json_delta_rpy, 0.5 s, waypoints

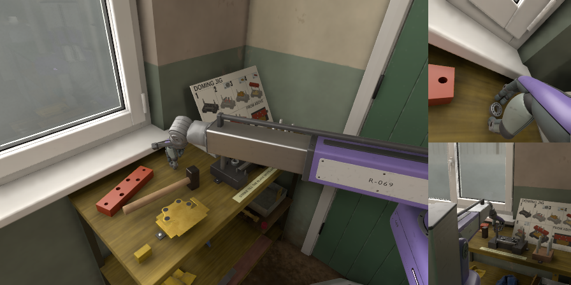R 853 -162 775, -1 1 -100, 64 -77 -1, 36, tips 15 22 122, 24 73 123, 6 73 123, -9 31 79, -18 32 70. Base. Camera 478 520 1367, 25 -80 -55, -95 -31 3

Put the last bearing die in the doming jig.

{"arm": {"position": {"x": -0.2, "y": -0.3, "z": -0.9}, "rotation": {"roll": -0.1, "pitch": 0.0, "yaw": 0.0}, "grip": 0.20, "thumb": {"thumb_x": 0.0, "thumb_y": 10.8, "thumb_z": 0.0}, "index": {"index_x": 0.0, "index_y": -8.4, "index_z": 0.0}, "middle": {"middle_x": 0.1, "middle_y": -10.2, "middle_z": -0.1}, "ring": {"ring_x": 0.4, "ring_y": -0.5, "ring_z": -1.2}, "little": {"little_x": 0.4, "little_y": 0.4, "little_z": 0.2}}}
